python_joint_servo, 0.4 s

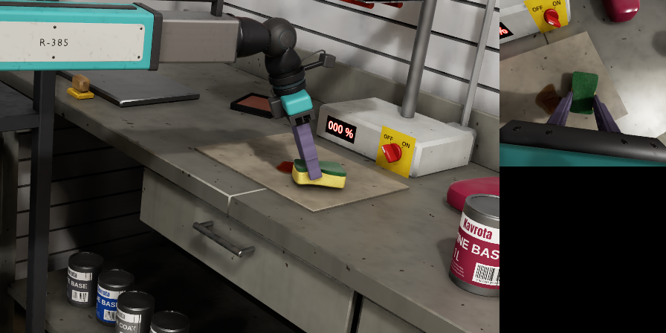R joints 11 90 131 -8 -69 22, 777 -179 921, 33 -20 -92, -53 -85 0, 48. Torso joints 652. Camera -360 -1209 1464, 65 68 -34, 75 -65 12
arm.servo_j([0.194, 1.566, 0.131, -0.141, -1.196, 0.387])
arm.gripper.move(0.048)
torso.move(0.652)

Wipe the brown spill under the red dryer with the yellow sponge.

arm.servo_j([0.129, 1.546, 0.125, -0.168, -1.186, 0.460])
arm.gripper.move(0.045)
